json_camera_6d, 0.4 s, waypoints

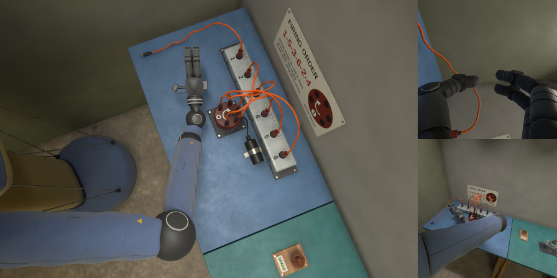R -60 -338 1021, -4 -100 -6, 0 6 -100, 29, tips 0 -26 158, 15 25 160, -15 25 160. Base. Camera 1121, 0 -18 -98
{"arm": {"position": [-0.060, -0.338, 1.021], "rotation": [-0.999, 0.039, 0.004, -0.002, 0.058, -0.998], "gripper": 0.029, "thumb": [0.000, -0.026, 0.158], "index": [0.015, 0.025, 0.160], "middle": [-0.015, 0.025, 0.160]}, "base": [0.000, 0.000, 0.000]}

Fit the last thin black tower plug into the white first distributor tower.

{"arm": {"position": [-0.123, -0.350, 1.027], "rotation": [-0.888, 0.325, 0.326, -0.304, 0.117, -0.945], "gripper": 0.029, "thumb": [0.000, -0.026, 0.158], "index": [0.015, 0.025, 0.160], "middle": [-0.015, 0.025, 0.160]}, "base": [0.000, 0.000, 0.000]}
